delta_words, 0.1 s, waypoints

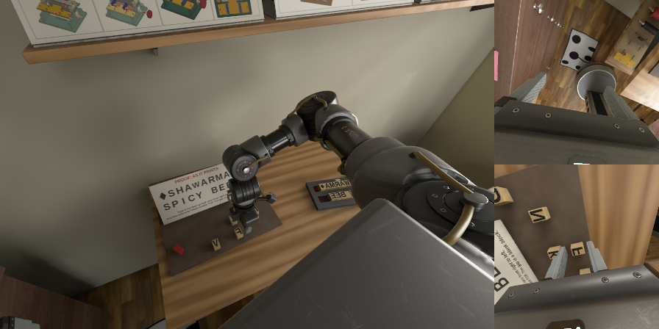R -8 672 342, 0 100 0, 44 0 -90, 38. L -482 541 9, 0 100 0, 82 0 57, 110. Base. Head -35 47. Camera 744, 0 73 68, 100 0 0

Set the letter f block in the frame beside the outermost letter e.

R left 21 down 10 near 8 tipaway 0 L right 1 B500500500 E502500
